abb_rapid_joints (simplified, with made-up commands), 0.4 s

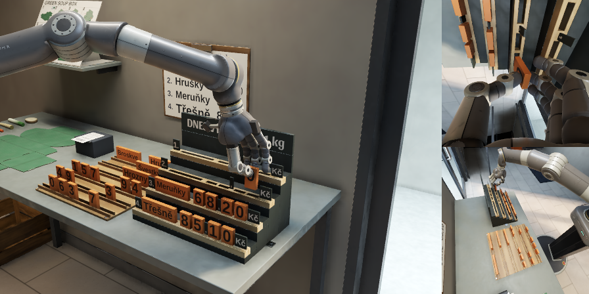R joints 23 69 -42 48 30 71 -93, 707 -497 1053, 25 -11 -96, 94 27 21, 8, tips 0 -1 169, 30 39 178, 0 31 179, -30 37 178. Torso joints 902. Camera -56 -1275 1517, 61 71 -34, 76 -65 0
MoveAbsJ [22.9,68.8,-41.9,48.3,29.8,71.4,-92.8], v10, fine, tool0;
g_MoveTo 7.9;
Set_thumb [0.0,-0.6,169.4];
Set_index [30.3,38.8,177.8];
Set_middle [0.0,30.6,178.9];
Set_ring [-30.3,37.2,178.5];
Set_torso [901.9];

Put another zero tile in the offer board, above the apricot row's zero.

MoveAbsJ [22.8,69.2,-41.3,49.3,30.8,69.1,-92.7], v30, fine, tool0;
g_MoveTo 4.0;
Set_thumb [0.0,0.5,168.8];
Set_index [30.3,38.3,178.4];
Set_middle [0.0,27.2,177.5];
Set_ring [-30.3,36.9,178.4];
